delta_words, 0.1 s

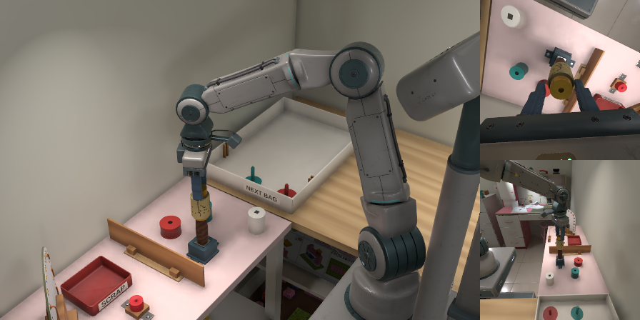R -99 899 1166, 0 100 -1, -14 -1 -99, 46. Camera 1108, 0 58 82, 100 1 0

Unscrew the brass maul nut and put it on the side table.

R up 1 near 1 cw 28
